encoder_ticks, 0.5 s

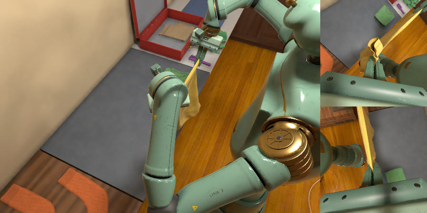R joints 93 51 -78 126 126 -95 14, 368 -128 1213, 9 33 -94, 100 0 9, 3. L joints 59 46 -28 130 138 -128 -118, 366 166 1260, 18 -47 -87, -83 -54 13, 3. Torso joints 469. Base. Camera 181 622 1862, 27 -57 -78, -90 -44 1
3105,2627,1156,3486,3479,968,2205,3,2718,2572,1730,3522,3622,594,710,3,469,0,0,2048

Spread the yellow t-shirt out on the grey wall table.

3115,2631,1157,3500,3475,970,2215,5,2770,2628,1667,3537,3587,698,653,6,431,0,0,2048
